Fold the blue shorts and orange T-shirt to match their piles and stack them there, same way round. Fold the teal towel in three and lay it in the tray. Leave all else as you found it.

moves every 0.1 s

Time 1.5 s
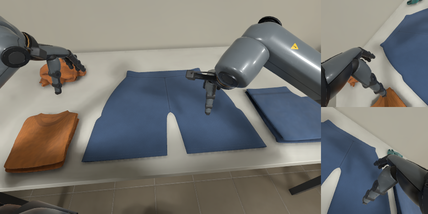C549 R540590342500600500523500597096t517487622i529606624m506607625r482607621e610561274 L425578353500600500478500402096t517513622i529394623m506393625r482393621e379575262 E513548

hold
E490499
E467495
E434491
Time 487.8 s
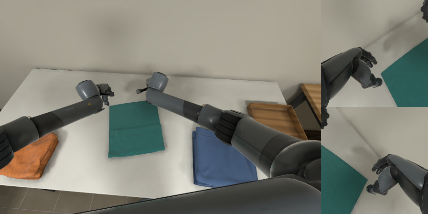C557 R489670389501600500478500597048t517515624i526579625m506579625r485579621e552598300 L429670380500600500508500400048t517486624i526421625m506421625r485421621e401583278 E491556

R500519500e501520500 L500519500e500520500
R501521500e500520500 L500520499e500521500
R501520500e501520500 L500519499e500520500
R500519500e501520500 L500519500e500520500
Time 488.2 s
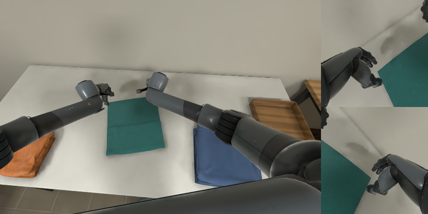C557 R489669390500600500478500597048t517515624i526579625m506579625r485579621e552598301 L429669380500600500508500400048t517486624i526421625m506421625r485421621e400583278 E491556

R500519500e501520500 L500520500e500520500
R500518500e501520500 L500518500e499519500
R500512500e503519500 L500512500e497516500
R500505499e503511500 L500505500
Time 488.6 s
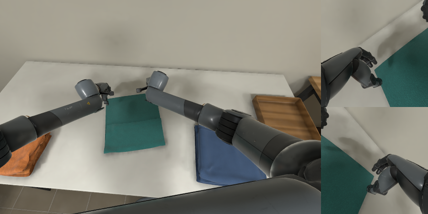C557 R489668390501600500478500597048t517515624i526579625m506579625r485579621e553599301 L429668380500600500508500400048t517486624i526421625m506421625r485421621e400583278 E491556

R500501499
hold
hold
hold
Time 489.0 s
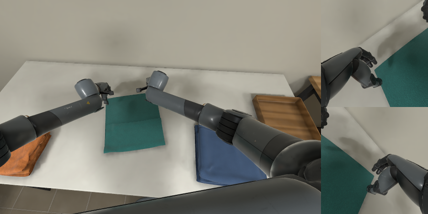C557 R489668390501600500478500597048t517515624i526579625m506579625r485579621e553599301 L429667381500600500508500400048t517486624i526421625m506421625r485421621e399583278 E491556

R499505501 L500505500
R499509501501501500500 L499509501500499500500m500499500r500499500
R499511502 L499512501501499500500
R500512502501500501500 L499512501
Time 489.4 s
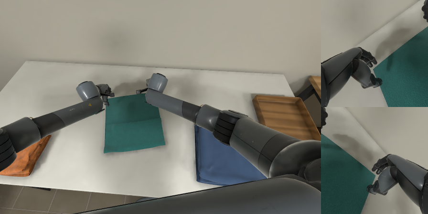C557 R488671390500600501478499598048t517515624i526579625m506579625r485579621e551599300 L428672381500600500509500400049t516486624i526421625m506420625r484420621e401585278 E491556

R499512502501500501500 L499513501501500500500
R500513501501501500500t500499500i500501500 L499513501501499500500i500499500
R500512502501501500500 L498513501501499501500
R499512502501501501500 L498513501
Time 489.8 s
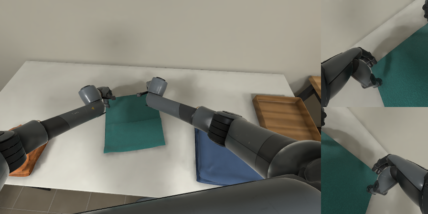C557 R488677391500600502479498598049t517514624i527579625m506579625r485579621e547600300 L428677382499600502510502400049t516486624i527421625m506420625r484420621e405589279 E491556

R499511502 L498512501502499500500
R499509501501500500500 L500509501
R500505500501500500500 L499505500
R500502500
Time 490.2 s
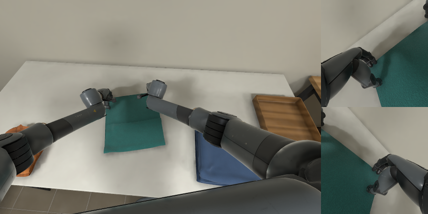C557 R488680392499600503480497598049t517514624i527580625m506579625r485579621e543600299 L427680382500600503510503401049t517486624i527420625m506420625r484420621e408591279 E491556

hold
hold
L500501500
R500501500 L500502500
R500502500 L500502500t500501500
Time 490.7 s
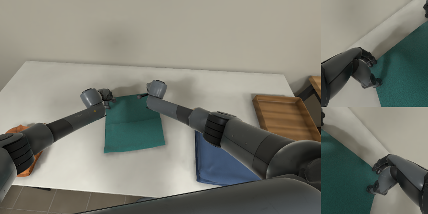C557 R488680392499600503480497598049t517514624i527580625m506579625r485579621e543599299 L427681382500600503510503401049t517486624i527420625m506420625r484420621e408591279 E491556

R500503500 L500503499
R500503500
R500503500 L500503500t501501500
Rm500499500r500498500 Lt501500500r500502500
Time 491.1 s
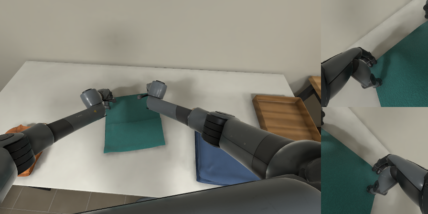C556 R488681392499600503480497598049t517514624i527580625m506579625r485579621e542599300 L427681382500600503510503401049t516486624i527420625m506420625r484420621e409592279 E491556

R500503499t501506499i500497499m500498499r501494500 L500503499t501493499i500504499m500502499r501506500
R500504498t501513498i499493499m500496499 L500504498t501485498i499508499m500504499
R501503498t502524495i499487498m500493498r500496500 L500503497t502474495i499514498m500508499
R501503498t503532491i499482497m500489498r500497500 L500503498t503468491i499518496m500511498r500503500
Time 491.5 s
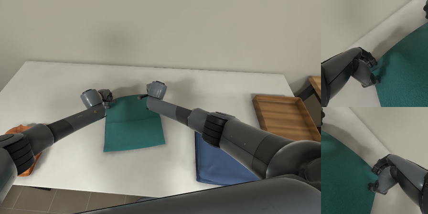C556 R488681391499600503480497598031t517526622i526572624m506575624r485574621e542600300 L427681382500600503510503401029t517472622i526428624m506425624r485426621e408592279 E491556

R501503499i499485497m500490498r500495500 L500503499i499515496m500511498r501506500
R501502499t501509498i499492499m500493500r501493500 L500502498t501492498i499508499m500508499r501508500
R501502498t499498502i500497500r501493500 L500502497t499503502i500503501m500503501r501507500
R502503497t499496502i500498500r501494500 L500502497t499505503i500502501r500505500
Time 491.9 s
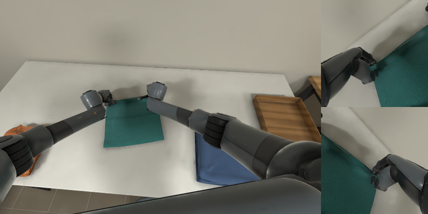C557 R488682391499600503480496598005t519543618i525563623m506566623r486568621e543600299 L428682381500600504510504401005t519457618i525437623m506434622r486433621e408592278 E491556

R502503497t499493503i500500501m500500501r500498500 L499503497t499507503i500500501m500500501r500501500
R501503498t499490504i500502501m500501501r500502500 L499504498t499510503i500497501m500499501r500498500
R501504498t499488503i500504501m500502501r500504500 L499504497t499512503i500496501m500498501r500497500
R501504497t499492502i500502501m500500501r500501500 L500504497t499508502i500498501m500500501r500499500
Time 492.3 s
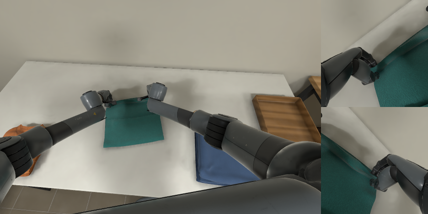C556 R488682390499600504480496598015t517534622i525564624m506566624r486566621e544601299 L428681380500600504510504401015t517467622i525436624m506434624r486434621e407592277 E491556

R501504497t499493502 L500504497t499506502m500501501r500501500
R501505498t500501500i500499500r500495500 Lt500499500i500501500m500501500r500505500
R501505497t501513497i499493498m500497499 L500505497t501486497i499508498m500503499
R501504497t503524491i499486495m500493497 L500505496t503476491i499514495m500506497r500504500
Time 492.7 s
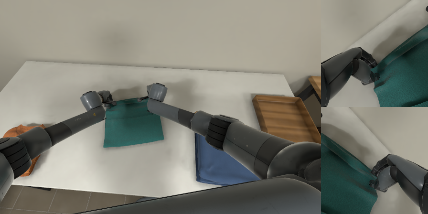C556 R488682389499600504480496598017t517532622i525565624m506566624r486564621e545602298 L428681380500600504510504401017t517468623i525435624m506434624r486436621e406592277 E491556

R501504498t504528488i499484494m500492497r500498500 L499504497t504472488i499516494m500508497
R501503498i499486495m500493498r500498500 L499503498t503477489i499514495m500507498r500502500
R501503497 L499503498
Rt503522490i499485495m500493498r500498500 L499503497i499515494m500507498r500502500
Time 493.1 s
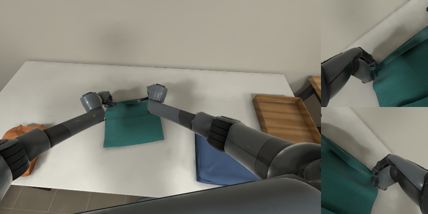C556 R488682388499600504480496598003t518542620i525561623m506562623r486561621e546602297 L428681378500600504510504401003t517458620i525439623m506438623r486440621e406593276 E491556

R502504498t503522489i499484494 L499503497t504478489i499516494m500508498r500502500
R502504497t503523489i499483494m500492498r500498500 L499504497t504477489i499517494r500502500
Rr500498500 L500504497
R501504497i499482494 L500504497m500508497r500502500
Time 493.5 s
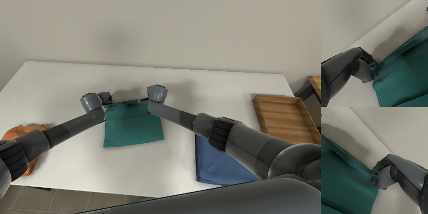C556 R488682387499600504480496598002t517543620i525562624m506562624r486558621e547603297 L428681378500600504510504401002t517458621i525439624m506439623r486442621e405593275 E491556

Rm500491497r500498500 Lt504476488i499518493
Rt504524488i498481493 Lm500509497
hold
hold
Rm500491497r500499500
Rt504525487
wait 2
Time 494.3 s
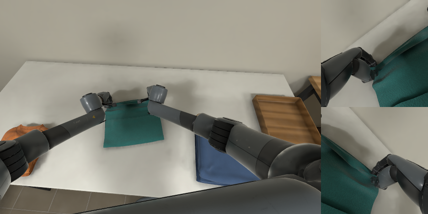C556 R488682387499600504480496598002t517543621i525561624m506561624r487556621e548603297 L428681377500600504510504401002t517458621i525439624m506439623r487443621e405593275 E491556

R502499499i498481493m500490496 L499499498
R502494498 L499494497
R501490497500500500500 L500490497500500501500
R502487497t504526487i498480492r500499500 L500487496r500501500
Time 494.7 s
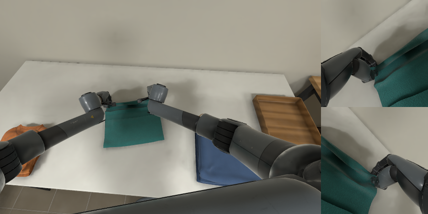C557 R489679385499600504480496598002t517542621i525561624m506560624r487556621e551603295 L429678375499600504510504401002t517458621i525440624m506439624r487443621e403592273 E491556

R502486496 L500486495
R502487495501500499500 L500487495500501500500
R502488495m500490496 L500488495501501500500
R501489494501500500500 L500489495502500501500
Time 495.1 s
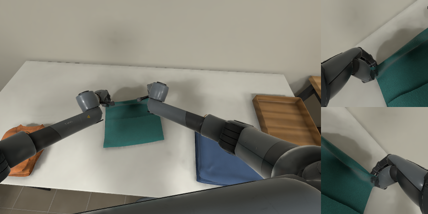C557 R489673384499600505480495598002t517542621i525561625m506560624r487555621e555604295 L428673373499600505510505401002t517458621i525440624m506439624r487444621e398589271 E491556

R502489492503500501500 L500489493503500501500
R503488491505500501500 L501488490504500501500t504475488
R503487489505500501500r500499500 L501487488505500501500
R502488487505500500500 L501488487505500501500i498519493
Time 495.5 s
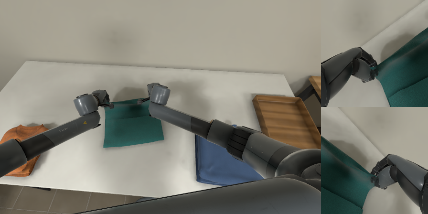C557 R490668380498599511480489597002t517543621i525561625m506560625r487555621e561607291 L429668370498599511509511401002t517457621i525439624m506439624r487444621e394589265 E491556

R503489486506501500500 L501489486506500501500t504475487m500510496
R503490485506500501500 L502490485506500501500r500501500e490500483
R503493484505500501500t504526486e515504489 L502492484505500501500i498520492
R503495484506500501500 L502495484505500501500t504474487
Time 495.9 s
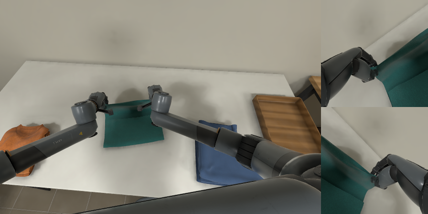C557 R491663373497598521481479596001t517543621i525561625m506560625r487554621e567609286 L430663363496598520509521403002t517458621i525439625m506439624r487445621e390589257 E491556

R503498485507500501500 L502498484507500501500
R503500485508500501500 L502500484509500501500
R503501484509500501500 L502502483509500502500m500511496
R503502483510500502500 L502502483510500502500
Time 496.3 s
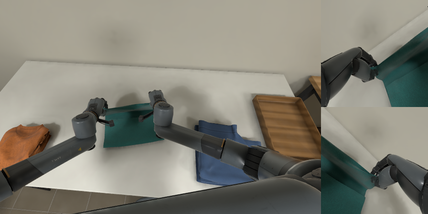C557 R492663366495594533481467592001t517543621i525561625m506561625r487554621e572612278 L431663356494594533509533406002t517457621i525439625m506439625r487445621e389594248 E491556

R503503484510500502500 L502502484510500501500
R503503484510500501500 L502503484510500501500r500501500e503509479
R503503484510500501500m500489495 L502504484510500502500i498521491e504507481
R503503485510500502500 L501504485509500502500
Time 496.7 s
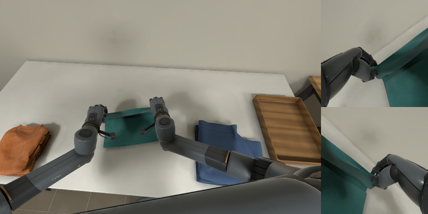C557 R493664359493588547482452586001t517544621i525562625m506561625r487554621e575614270 L432664349492588547508547412002t517457621i525439625m506439625r487446621e391598238 E491556

R503504486509500502500 L501504485509500501500
R503505486509500501500t504525487 L501505486509500501500
R503506486509500501500 L501506486509499502500
R503507487508500501500 L501507487509499502500
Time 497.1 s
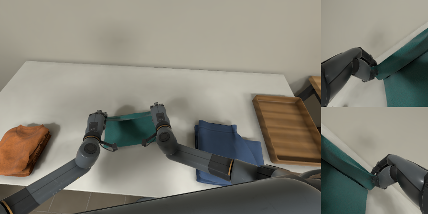C557 R494666353491581559483441579001t517544621i525562625m506561625r487554621e577615266 L433666344490581558507559419002t517457621i525439625m506439625r487446621e392600232 E491556

R504509488508500501500i498478491 L501509488508500501500
R503510489508500501500 L502510488508500501500
R503510490508501501500 L501510489508500501500
R503510490508501502500 L500511489507500501500
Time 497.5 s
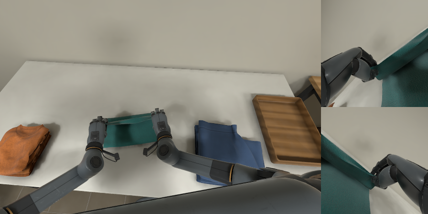C557 R494669349491574567484433572001t517544621i525562625m506561625r487554621e577615264 L434669339489574567506567426002t517457621i525439625m506439625r487446621e394602230 E491556

R503511490507500502500 L500511490507500501500
R502510491506500501500 L501510491506500501500
R502506495504500500500 L501506495504500501500
hold
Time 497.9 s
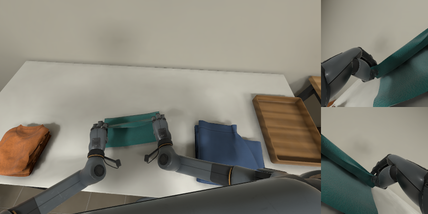C557 R495672345489567573485426565001t517545620i525562625m506561625r487554621e576616264 L434672336489567573504574433001t517457621i525439625m506439625r487446621e396603230 E491556

hold
hold
hold
R500501501498500500500 L500501499499499500500
R500502500497500500500 L500503499497499499500
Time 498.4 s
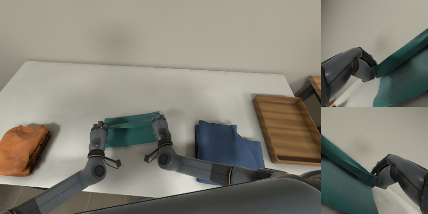C557 R495672345489568573485427566001t517545620i525562625m506561625r487554621e576616264 L434672335488568573505574432001t517457621i525439625m506439625r487446621e396604229 E491556

R500503499497500499500 L500503499497500499500
R500503499497500499500 L501503498497500500500
R500503498497500499500 L501503498497500499500
R500502498498500499500t503522489i498479492m500489495 L501502499498500499500t503477488i498520492
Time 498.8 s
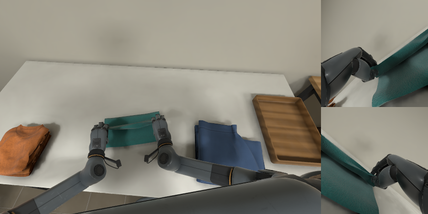C557 R495674344490571569484430570001t517544620i525562625m506561625r487554621e576616263 L435674335489571569506570429002t517457621i525439625m506439625r487446621e396603229 E491556

Rt502516493i499483494m500491496 Lt502483492i499516494m500509496
R499499501t502513495i499485495m500492497 L500499501499500500500t502485494i499515495m500508497
R499498502t501508497i499488496m500494497r500501500 Lt501490496i499512496m500506497r500498500
R499498502t500497501i500494498m500497498r500505500 L500498502t500502500i500505498m500502498r500495500
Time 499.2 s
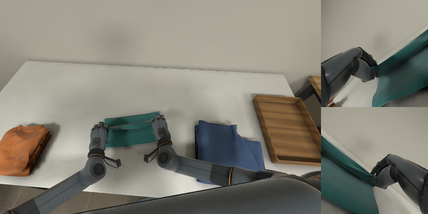C557 R494673345490572569484431570002t517543621i525562625m506561625r487555621e576616263 L435674335489572568506569428002t517458622i525439625m506439625r487445621e396603229 E491556

R500498502t500488502i500500499m500501499r499508500 Lt500511502i500499500m500499500r499491500
R500498502t500489502i500499499m500500499r499506500 L500498502r499494500
R500498502t500487502i500505500m500505500r499507500 L500498502t500513502i501494500m500495500r499493500
Rt500494501i500503500m500503500r500503500 L500498502t500505501i500497500m500498500r500498500
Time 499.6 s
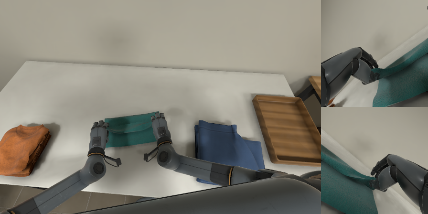C557 R494673346490572569484431570015t517531623i525562625m506562624r486563621e576616263 L435673336489572568506569428015t517469624i525437625m506437625r486437621e396603229 E491556

R500498501t500494500i501506500m500506500r499506500 L500498501t500506500i501495500m500495500r500495500
R500498502t500499500i500502500m500502500r500502500 L500498501t500501500i500498500m500498500r500498500
R499498502t500496500i500505500m500505500r500505500 L500499502t500504500i500495500m500495500r499494500
R499498502t500498500i500502500m500502500r500502500 L500498502t500501500i500498500m500498500r500498500
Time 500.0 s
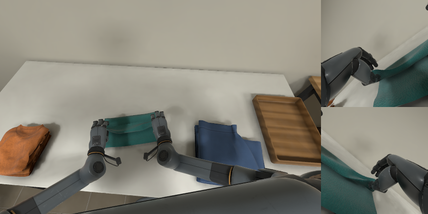C557 R494672346490572569484431570027t517525624i525568625m506568624r486568621e576616264 L435672337489572568506569428026t517475624i525432625m506432625r485431621e396603229 E491556

Rt500495500i501506500m500506500r499506500 L500498502t500505500i501494500m500494500r499494500
R500498501t500498500i500502500m500502500r500502500 Lt500502500i500499500m500499500r500499500
R500498502t500494500i501505500m500505500r499506500 L500498501t500506500i501494500m500494500r499494500
R500498502t500498500i500501500m500501500r500502500 L500498502t500502500i500499500m500499500r500499500
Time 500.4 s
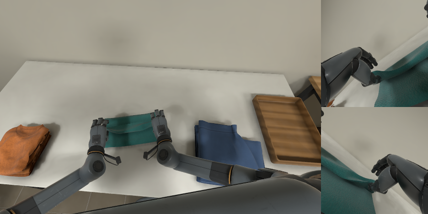C557 R494671347490572569484431570036t517521624i526573625m506573624r485574621e576616264 L435671337489572568506569428036t517479624i526427625m506427625r485427621e395603229 E491556

Rt500494500i501506500m500506500r499506500 L500498502t500507500i501494500m500494500r499494500
R499499501 L500498502
R500499501 Lm500496500
hold
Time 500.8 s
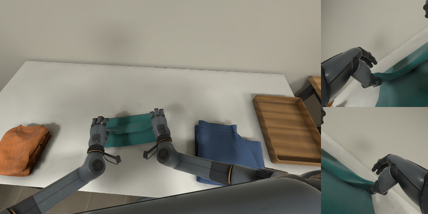C557 R494671348490572569484430570045t517516624i526578625m506578624r485578621e576616264 L435671338489572568506569428046t517484624i526422625m506422625r485422621e395603229 E491556

R500500500
hold
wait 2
R501498494 L501499493
R502497487 L502498487
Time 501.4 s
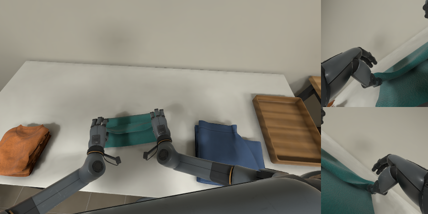C557 R494670346490572569484431570046t517516624i526578625m506578624r485578621e577616263 L435671336489572568506569428046t517485624i526422625m506422625r485422621e395603228 E491556

R503497484 L502497484
R503497485 L502496486
R502497489499500500500 L502496489
R501496494498500500500t500498500i500501500m500502500r500502500 L502496493499500500500t500502500i500498500m500498500r500498500
